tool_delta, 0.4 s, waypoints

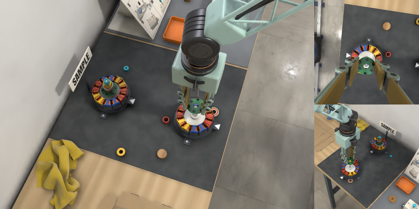R 69 975 489, 1 100 0, -94 1 33, 45. Camera 1131, -4 89 45, 100 5 0

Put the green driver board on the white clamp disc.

R500500511500500500491
